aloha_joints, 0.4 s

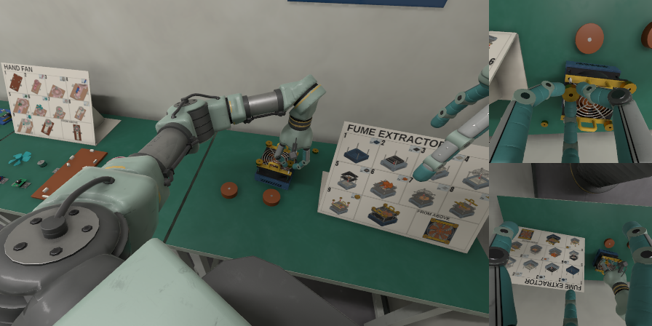R joints 117 20 -85 92 -109 128 121, 448 -56 433, 0 0 -100, 0 100 0, 142, tips 0 -82 147, 71 41 147, -71 41 147. L joints 71 35 -69 83 -149 121 145, 567 236 134, 0 0 -100, -79 61 0, 19, tips 0 18 146, 14 -9 146, -16 -9 146. Torso joints 389. Base. Head 38 46. Camera 90 51 645, 54 43 -72, 62 -79 0
[1.243, 0.617, -1.196, 1.453, -2.593, 2.114, 2.524, 0.13, 0.000, 0.018, 0.146, 0.014, -0.009, 0.146, -0.016, -0.009, 0.146, 2.047, 0.345, -1.482, 1.609, -1.907, 2.240, 2.108, 1.00, 0.000, -0.082, 0.147, 0.071, 0.041, 0.147, -0.071, 0.041, 0.147, 0.389, 0.000, 0.000, 0.000, 0.663, 0.804]

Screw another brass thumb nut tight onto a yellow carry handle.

[1.217, 0.609, -1.172, 1.441, -2.614, 2.121, 2.620, 0.03, 0.000, 0.009, 0.142, 0.005, -0.002, 0.141, -0.006, -0.003, 0.141, 2.047, 0.345, -1.483, 1.608, -1.907, 2.240, 2.107, 1.00, 0.000, -0.082, 0.147, 0.071, 0.041, 0.147, -0.071, 0.041, 0.147, 0.389, 0.000, 0.000, 0.000, 0.663, 0.804]
